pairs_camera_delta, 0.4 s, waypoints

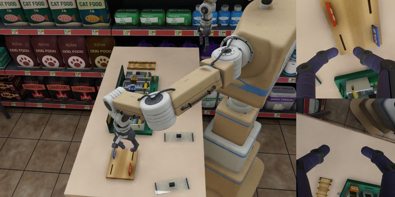R 316 -300 1466, 6 69 72, 15 71 -69, 54, tips 0 -36 146, 0 35 146. L -90 215 1113, 6 69 72, -93 -22 29, 24, tips 0 21 146, 0 -20 147. Base. Camera 1051, -6 -69 -72

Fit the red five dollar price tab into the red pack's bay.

R: position x=+0 y=+0 z=+0 rotation rx=+0.0 ry=+0.0 rz=+0.0 grip=+1 thumb thumb_x=+0 thumb_y=+0 thumb_z=+0 index index_x=+0 index_y=+1 index_z=+0 | L: position x=+5 y=+53 z=-43 rotation rx=-0.6 ry=-9.7 rz=-10.5 grip=+1 thumb thumb_x=+0 thumb_y=+0 thumb_z=+0 index index_x=+0 index_y=+0 index_z=+0 | base forward=+0 left=+0 turn_left=+0.0
